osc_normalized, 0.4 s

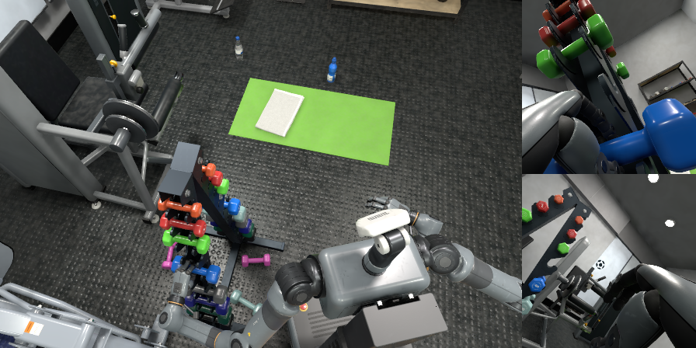R 350 -185 876, 52 57 -63, 41 48 78, 50, tips 17 14 123, 27 80 124, 6 79 124, -13 40 66. L 299 567 774, 70 -44 -56, -58 10 -81, 22, tips 12 -15 124, 24 -52 124, 6 -56 123, -14 -43 56. Base. Camera -192 337 2234, 51 -7 -86, -20 -98 -4

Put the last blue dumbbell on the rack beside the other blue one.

[0.000, 0.000, 0.000, 0.000, 0.000, 0.000, -0.03, 0.000, 0.000, 0.000, 0.000, 0.000, 0.000, 0.000, 0.000, 0.000, 0.000, 0.000, 0.000, 0.069, -0.033, -0.136, 0.000, 0.000, 0.000, 0.85, 0.000, 0.000, 0.000, 0.000, 0.000, 0.000, 0.000, 0.000, 0.000, 0.000, 0.000, 0.000, 0.000, 0.000, 0.000]
